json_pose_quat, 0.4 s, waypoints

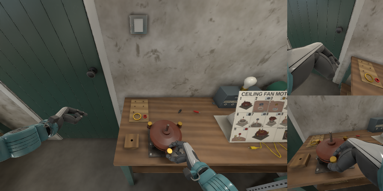R 332 -123 100, 30 64 -71, 91 -42 0, 18, tips 15 23 124, 16 70 125, 6 43 72. L 461 285 200, 44 -63 -64, -82 -57 0, 0, tips 21 -44 80, 18 -48 124, 6 -44 74. Base. Head 0 43. Camera 137 0 632, 73 0 -68, 0 -100 0
{"right": {"position": [0.332, -0.123, 0.100], "rotation": [0.207, -0.778, -0.497, -0.323], "gripper": 0.018, "thumb": [0.015, 0.023, 0.124], "index": [0.016, 0.070, 0.125], "middle": [0.006, 0.043, 0.072]}, "left": {"position": [0.461, 0.285, 0.200], "rotation": [0.196, 0.802, -0.420, 0.376], "gripper": 0.000, "thumb": [0.021, -0.044, 0.080], "index": [0.018, -0.048, 0.124], "middle": [0.006, -0.044, 0.074]}, "base": [0.000, 0.000, 0.000], "head": [-0.002, 0.750]}

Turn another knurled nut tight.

{"right": {"position": [0.333, -0.122, 0.101], "rotation": [0.246, -0.709, -0.591, -0.294], "gripper": 0.019, "thumb": [0.014, 0.023, 0.124], "index": [0.015, 0.071, 0.125], "middle": [0.007, 0.044, 0.074]}, "left": {"position": [0.460, 0.284, 0.200], "thumb": [0.022, -0.044, 0.080], "middle": [0.006, -0.043, 0.074]}, "head": [-0.003, 0.748]}
